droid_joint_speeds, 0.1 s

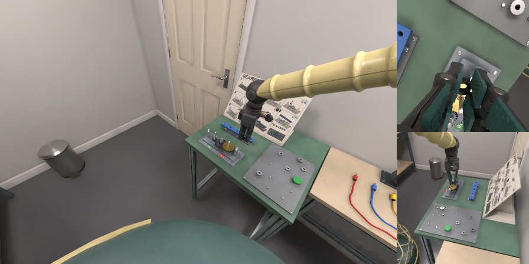R joints 125 1 55 99 -55 -57 -20, 642 194 141, 1 0 -100, -99 -11 -1, 13. Torso joints 655. Camera 114 52 641, 57 45 -69, 63 -78 0

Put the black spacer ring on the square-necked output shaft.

[0.02, -0.35, 0.00, -0.16, 0.13, 0.06, 0.70, 1.00, -0.005]
